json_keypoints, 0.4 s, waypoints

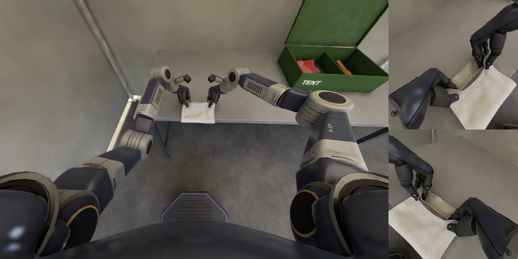R 627 -87 39, -30 26 -92, 94 26 -23, 0, tips 15 38 125, 21 51 126, 4 50 126, -13 47 121, -28 49 109. L 627 37 39, -32 -24 -92, -91 34 23, 0, tips 15 -39 125, 21 -52 126, 4 -50 126, -13 -47 122, -28 -49 109. Base. Head 0 57. Camera 105 -1 584, 54 0 -84, 0 -100 0
{"right": {"points": [662.9, -118.1, 149.2, 617.9, -89.5, 41.3, 636.7, -84.2, 36.7], "thumb": [15.1, 37.8, 125.4], "index": [21.3, 51.0, 125.8], "middle": [4.4, 49.9, 126.1], "ring": [-12.6, 47.3, 121.1], "little": [-27.8, 49.1, 109.4]}, "left": {"points": [665.1, 65.9, 148.9, 618.1, 40.6, 40.9, 636.3, 33.9, 36.4], "thumb": [14.5, -38.5, 125.1], "index": [21.2, -51.8, 126.0], "middle": [3.5, -49.6, 126.1], "ring": [-12.5, -47.3, 122.0], "little": [-27.8, -49.3, 109.2]}, "base": [0.0, 0.0, 0.000], "head": [0.000, 0.996]}

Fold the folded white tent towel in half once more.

{"right": {"points": [676.2, -118.5, 141.9, 628.6, -89.8, 35.1, 647.2, -84.5, 30.1], "thumb": [17.0, 60.9, 116.7], "index": [19.8, 38.1, 120.9], "middle": [4.8, 42.7, 122.2], "little": [-27.7, 49.4, 109.3]}, "left": {"points": [678.6, 65.9, 141.0, 628.2, 40.8, 34.6, 646.4, 34.1, 29.4], "thumb": [17.6, -60.1, 117.0], "index": [19.6, -37.4, 119.9], "middle": [4.9, -43.2, 122.7], "ring": [-12.5, -48.0, 121.9], "little": [-27.7, -49.2, 109.1]}, "base": [0.0, -0.1, 0.000], "head": [0.003, 0.994]}
